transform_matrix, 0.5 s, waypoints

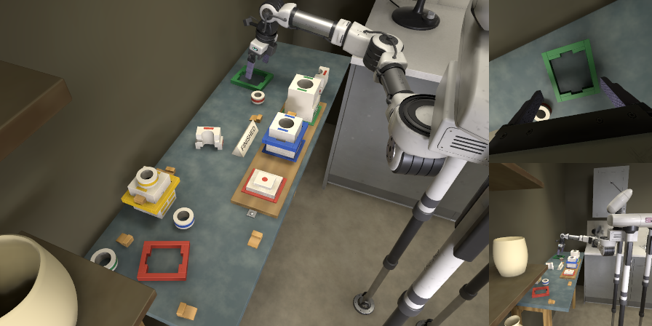R 774 -393 69, 20 -1 -98, -14 -99 -2, 110. Base. Camera 356 678 830, 27 -61 -74, -92 -40 0
matrix: 0.969 -0.144 0.199 0.774 -0.145 -0.989 -0.010 -0.393 0.198 -0.019 -0.980 0.069; gripper: 0.110
base: 0.000 0.000 0.000

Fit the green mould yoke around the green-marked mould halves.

matrix: 0.972 -0.096 0.216 0.793 -0.093 -0.995 -0.021 -0.403 0.217 0.000 -0.976 0.051
